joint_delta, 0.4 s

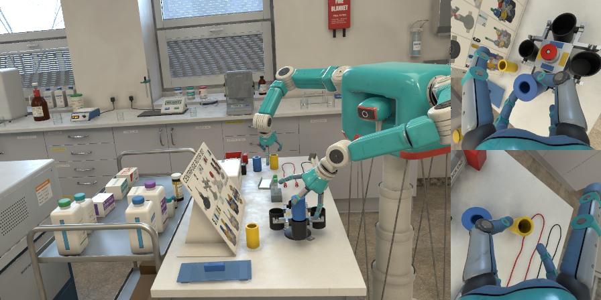R joints 54 84 -84 109 75 -96 -98, 282 -534 110, -40 -47 -79, -77 64 0, 58, tips 0 -36 123, 96 0 109, 0 35 123, -95 0 110. L joints 71 62 -86 103 -98 29 -87, 522 171 160, 37 -53 -76, -82 -58 0, 36, tips 0 25 123, 75 0 122, 0 -24 123, -76 0 122. Torso joints 560. Base. Camera 1091 1239 679, -30 -91 -28, -94 33 -8

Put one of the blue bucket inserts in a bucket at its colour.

R500500500500500500500499i500500500m500500500r498500498 L499494499501486500514485t500484493i500500500m500523489r500500500 B500500500
